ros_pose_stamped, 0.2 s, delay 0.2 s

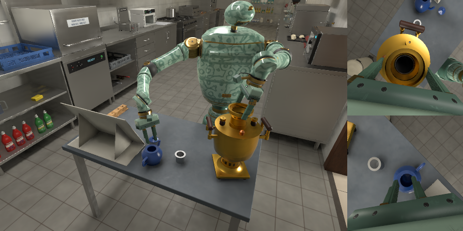R 580 -432 141, 27 21 -94, 62 -78 0, 34. L 614 -30 353, 1 -25 -97, -100 -5 0, 106. Base. Camera 1390 -265 788, -85 -6 -52, -7 100 0
right_pose: {position: {x: 0.5804, y: -0.4319, z: 0.1414}, orientation: {x: -0.930, y: -0.324, z: -0.164, w: 0.056}}
right_gripper: {position: 0.0339}
left_pose: {position: {x: 0.6139, y: -0.0299, z: 0.3534}, orientation: {x: 0.720, y: -0.682, z: 0.089, w: 0.087}}
left_gripper: {position: 0.1056}
base: {forward: 0.0000, left: 0.0000, turn_left: 0.000}

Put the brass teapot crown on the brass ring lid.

right_pose: {position: {x: 0.5805, y: -0.4319, z: 0.1415}, orientation: {x: -0.930, y: -0.324, z: -0.164, w: 0.056}}
left_pose: {position: {x: 0.6136, y: -0.0305, z: 0.3517}, orientation: {x: 0.720, y: -0.683, z: 0.089, w: 0.087}}
left_gripper: {position: 0.1100}
base: {forward: 0.0001, left: 0.0001, turn_left: 0.000}
